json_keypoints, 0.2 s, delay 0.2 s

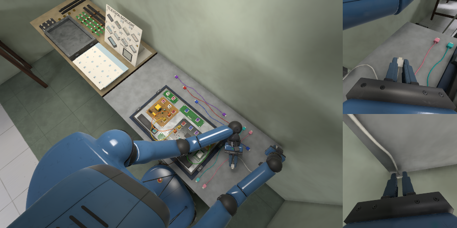R 815 -158 33, 69 16 -70, -22 98 0, 17. L 527 -81 71, -45 -67 -59, -68 69 -25, 17. Base. Camera 201 -31 1155, 18 36 -92, 83 -55 -6
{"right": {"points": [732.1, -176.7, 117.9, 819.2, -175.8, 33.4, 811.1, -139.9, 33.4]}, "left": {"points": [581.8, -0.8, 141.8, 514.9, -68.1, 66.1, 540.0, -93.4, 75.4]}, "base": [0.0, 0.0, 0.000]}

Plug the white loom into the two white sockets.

{"right": {"points": [737.4, -193.9, 140.2, 821.4, -188.9, 54.1, 818.7, -169.1, 54.9]}, "left": {"points": [642.0, 77.6, 156.6, 591.8, 0.5, 78.8, 602.8, -13.4, 88.1]}}
